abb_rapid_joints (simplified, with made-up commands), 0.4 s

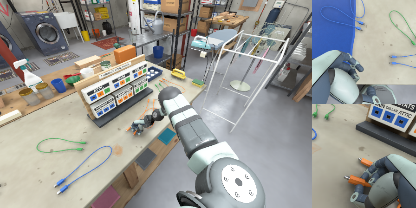R joints 95 24 -18 70 -58 2 -8, 543 -280 2, -8 53 -84, 99 16 0, 4, tips 15 26 90, 16 48 92, 5 37 62, -8 34 55. L joints 164 45 10 91 45 -58 8, 461 331 345, -21 -78 -59, -58 -39 72, 22, tips 13 -15 91, 14 -63 91, 5 -37 63, -8 -34 56. Torso joints 827. Base. Head -43 43. Camera 116 -56 685, 53 -50 -68, -68 -73 0
T_ROB_R: MoveAbsJ [95.3,23.8,-17.9,69.9,-58.5,2.1,-8.1], v10, fine, tool0;
T_ROB_R: g_MoveTo 3.9;
T_ROB_R: Set_thumb [14.9,25.6,90.1];
T_ROB_R: Set_index [15.6,47.8,91.6];
T_ROB_R: Set_middle [5.2,36.5,61.8];
T_ROB_R: Set_ring [-8.3,33.7,54.9];
T_ROB_L: MoveAbsJ [164.3,45.1,10.1,91.0,44.5,-58.1,8.1], v10, fine, tool0;
T_ROB_L: g_MoveTo 21.8;
T_ROB_L: Set_thumb [13.2,-15.5,90.7];
T_ROB_L: Set_index [13.6,-63.0,91.4];
T_ROB_L: Set_middle [5.2,-36.8,62.9];
T_ROB_L: Set_ring [-8.5,-33.8,55.8];
Set_torso [826.6];
Set_base [0.0,0.0,0.0];
Set_head [-43.0,43.0];

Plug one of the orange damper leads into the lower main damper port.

T_ROB_R: MoveAbsJ [100.4,23.3,-20.2,74.5,-59.1,1.4,-8.6], v80, fine, tool0;
T_ROB_R: g_MoveTo 0.0;
T_ROB_R: Set_thumb [14.8,30.6,88.7];
T_ROB_R: Set_index [16.3,43.2,89.4];
T_ROB_R: Set_middle [5.2,36.6,57.6];
T_ROB_R: Set_ring [-8.2,33.7,51.0];
T_ROB_L: g_MoveTo 21.7;
T_ROB_L: Set_thumb [13.2,-15.2,90.9];
T_ROB_L: Set_index [12.9,-63.0,91.5];
T_ROB_L: Set_middle [5.2,-36.8,63.0];
T_ROB_L: Set_ring [-8.6,-33.4,55.4];
